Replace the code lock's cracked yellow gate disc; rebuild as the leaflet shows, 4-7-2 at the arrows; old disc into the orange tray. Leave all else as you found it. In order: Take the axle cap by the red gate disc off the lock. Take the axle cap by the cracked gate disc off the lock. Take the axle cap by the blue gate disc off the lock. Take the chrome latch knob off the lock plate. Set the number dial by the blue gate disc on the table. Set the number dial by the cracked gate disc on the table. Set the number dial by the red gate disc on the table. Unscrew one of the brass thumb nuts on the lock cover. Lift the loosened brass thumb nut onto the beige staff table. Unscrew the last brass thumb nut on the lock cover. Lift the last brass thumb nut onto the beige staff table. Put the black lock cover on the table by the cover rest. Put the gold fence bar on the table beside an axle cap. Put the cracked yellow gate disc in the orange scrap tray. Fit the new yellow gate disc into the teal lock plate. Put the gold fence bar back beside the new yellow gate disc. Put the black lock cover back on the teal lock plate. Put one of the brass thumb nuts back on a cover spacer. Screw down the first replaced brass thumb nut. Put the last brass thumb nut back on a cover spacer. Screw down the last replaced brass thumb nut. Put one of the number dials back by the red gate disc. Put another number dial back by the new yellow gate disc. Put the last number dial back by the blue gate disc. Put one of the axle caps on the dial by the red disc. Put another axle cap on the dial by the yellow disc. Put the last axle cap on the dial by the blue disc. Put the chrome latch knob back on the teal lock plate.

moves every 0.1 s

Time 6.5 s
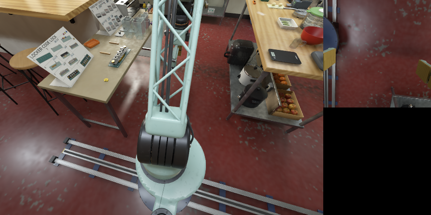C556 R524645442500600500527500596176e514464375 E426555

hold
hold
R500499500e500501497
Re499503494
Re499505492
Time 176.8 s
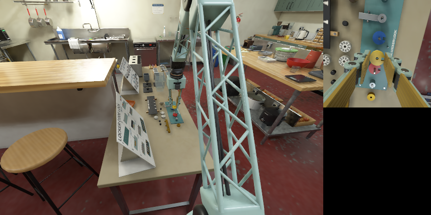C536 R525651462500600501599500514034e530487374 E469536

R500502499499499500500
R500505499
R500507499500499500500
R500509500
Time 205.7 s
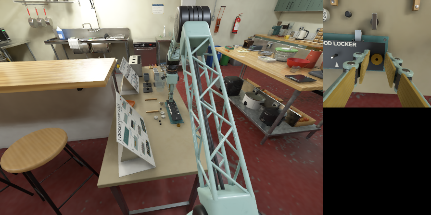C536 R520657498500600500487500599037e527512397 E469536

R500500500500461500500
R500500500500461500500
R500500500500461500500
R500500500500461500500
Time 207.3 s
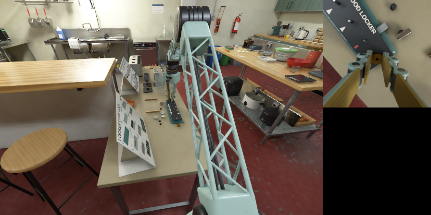C536 R520657498500600500422500563024e527512397 E469536

R500499500500539500500
R499499500500539500500
R499499500500539500500
R499499500500539500500
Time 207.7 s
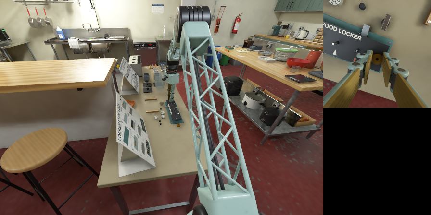C536 R520657498500600500464500593024e527512397 E469536

R500499500500539500500
R500499501500539500500
R499499501500539500500
R499499501500539500500
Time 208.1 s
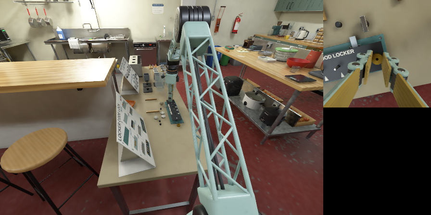C536 R520657498500600500531500595024e527512397 E469536

R499499501500539500500
R499499501500539500500
R499499501500538500500
R499499501500539500500
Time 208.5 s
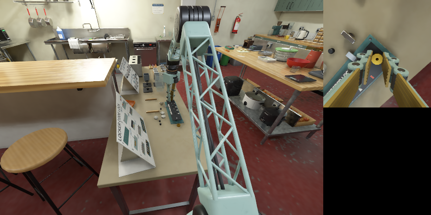C536 R520657498500600500579500561024e527512397 E469536

R499499501500539500500
R499499501500539500500
R499499501500539500500
R499499501500539500500
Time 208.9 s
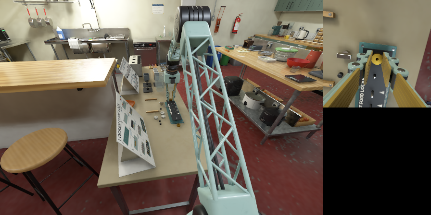C536 R520657498500600500600500505024e527512397 E469536

R499499501500539500500
R499499501500539500500
R500499501500539500500
R500499501500539500500
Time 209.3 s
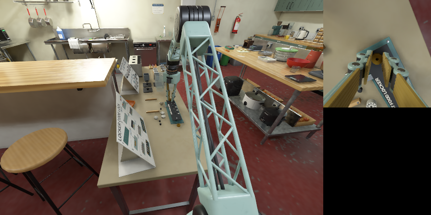C536 R520657498500600500585500447024e527512397 E469536

R499499501500539500500
R499499501500539500500
R499499501500539500500
R500499501500539500500
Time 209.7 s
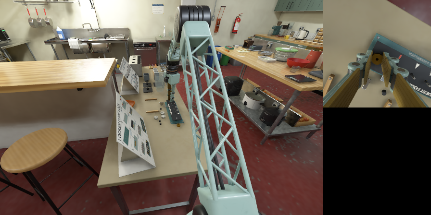C536 R520657498500600500540500408024e527512397 E469536

R500499501500539500500
R500499501500538500500
R499499501500538500500
R499499501500539500500
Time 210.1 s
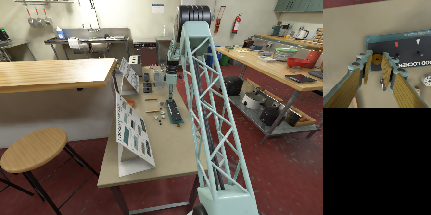C536 R520657498500600500481500402024e527512397 E469536

R500499501500539500500
R500499501500539500500
R500499501500539500500
R500499500500539500500
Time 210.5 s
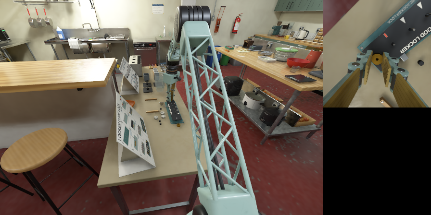C536 R520657498500600500434500425024e527512397 E469536

R500499500500539500500
R500499500500539500513
R500498500500529500500
R500498500500512500500
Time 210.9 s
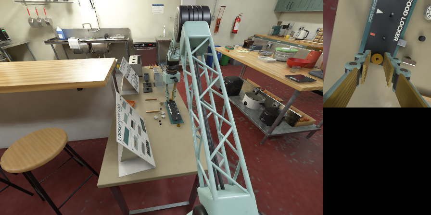C536 R520657498500600500404500472037e527512397 E469536

R500499500500502500500
hold
R500501500500489500500
R500500500500473500500
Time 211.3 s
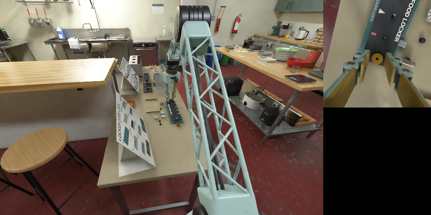C536 R520657498500600500408500460037e527512397 E469536

R500500500500463500500
R500500500500461500500
R500500500500461500500
R500500500500461500500
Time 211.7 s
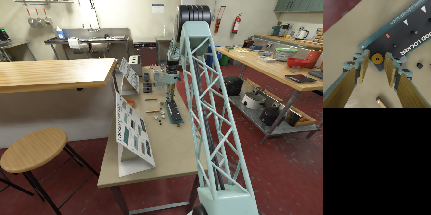C536 R520657498500600500447500415037e527512396 E469536

R500500500500461500500
R500500500500461500500
R500500500500461500500
R500500500500461500500
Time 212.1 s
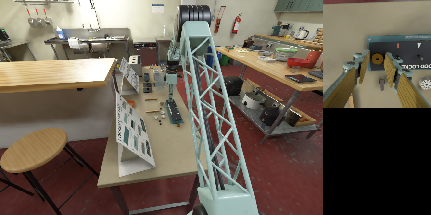C536 R520657498500600500504500400037e527512396 E469536

R500500500500461500500
R500500500500461500500
R500500500500461500500
R500500500500461500500
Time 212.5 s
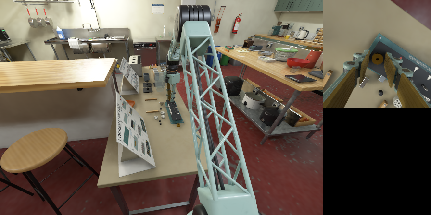C536 R520657498500600500561501420037e527512396 E469536

R500500500500461500500
R500500500500461500500
R500500500500462500500
R500500500500461499500
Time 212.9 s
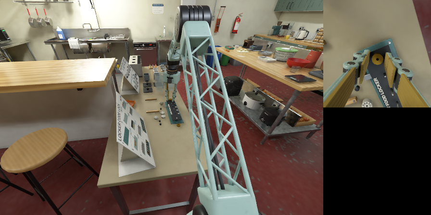C536 R520657498500600500595500469037e527512396 E469536

R500500500500461499500
R500500500500461500500
R500500500500461500500
R500500500500462500500
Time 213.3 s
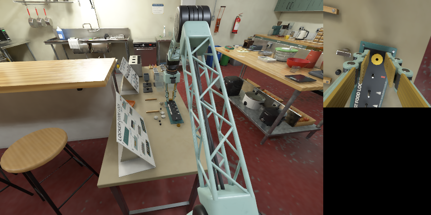C536 R519657498500600500596500528037e527512397 E469536

R500500500500461500500
R500500500500461500500
R500500500500461500500
R500500500500461500500
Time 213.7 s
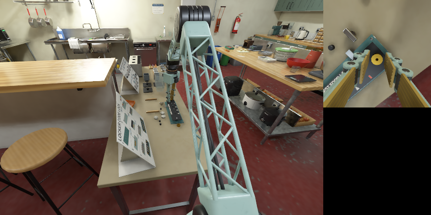C536 R520657498500600500563500578037e527512397 E469536

R500500500500461500500
R500500500500461500500
R500500500500462500500
R500500500500462500500
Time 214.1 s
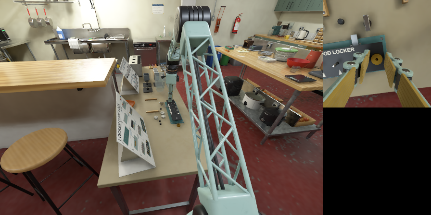C536 R520657498500600500508500600037e527512397 E469536

R500500500500461500500
R500500500500461500500
R500500500500461500500
R500500500500461500500
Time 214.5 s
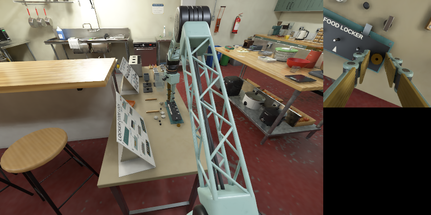C536 R520657498500600500450500586037e527512397 E469536

R500500500500461500500
R500500500500461500500
R500500500500466500500
R500500500500481500500
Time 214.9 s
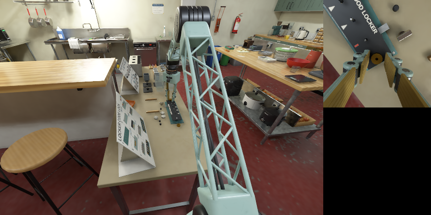C536 R520657498500600500413500549037e527512397 E469536

hold
hold
R500500500500501500463
hold
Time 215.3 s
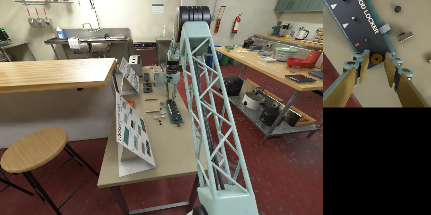C536 R520657498500600500412500548037e527512397 E469536

hold
hold
hold
hold
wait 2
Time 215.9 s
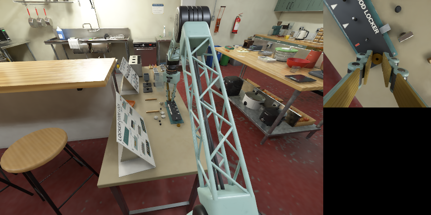C536 R520657498500600499412500548024e527512397 E469536

R500500500500517500500
R500500500500533500500
R500500500500539500500
R499500500500539500500
